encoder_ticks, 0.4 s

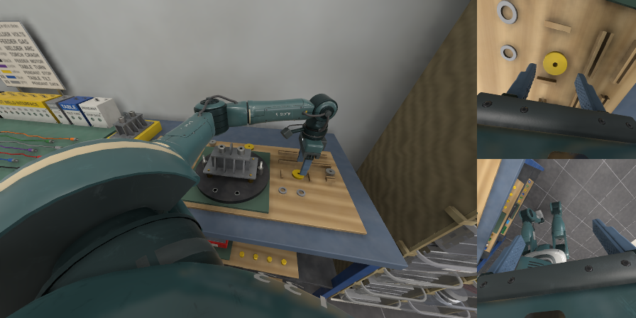R joints 124 46 -74 111 -49 116 -101, 303 -180 344, 0 0 -100, 0 -100 0, 110. L joints 82 41 -80 82 -95 95 -10, 532 234 59, -2 -1 -100, 77 64 -2, 64. Torso joints 352. Base. Head 49 40. Camera 85 64 440, 50 58 -64, 76 -65 0
3459,2567,1210,3316,1488,3363,900,110,2986,2512,1136,2984,964,3124,1938,64,352,0,0,2048,2606,2502

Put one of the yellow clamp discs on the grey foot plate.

3459,2567,1210,3316,1488,3362,900,110,2974,2514,1132,2988,955,3107,1939,64,352,0,0,2048,2606,2502
